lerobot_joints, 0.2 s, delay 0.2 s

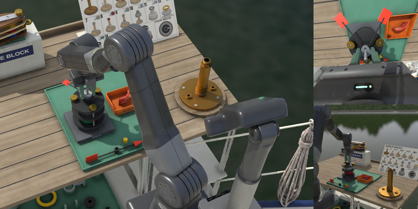R joints -17 41 82 0 57 17, 576 87 180, 0 0 -100, -1 -100 0, 30. Torso joints 522. Base. Camera -601 515 1580, 56 -34 -76, -46 -89 6
{"j1.pos": -16.7, "j2.pos": 40.7, "j3.pos": 82.1, "j4.pos": 0.2, "j5.pos": 57.2, "j6.pos": 17.0, "grip.pos": 28, "t1.pos": 521.9, "forward.pos": 0.0, "left.pos": 0.0, "turn_left.pos": 0.0}

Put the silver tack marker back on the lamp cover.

{"j1.pos": -16.7, "j2.pos": 40.8, "j3.pos": 82.1, "j4.pos": 0.2, "j5.pos": 57.2, "j6.pos": 17.0, "grip.pos": 44, "t1.pos": 521.8, "forward.pos": 0.0, "left.pos": 0.0, "turn_left.pos": 0.0}
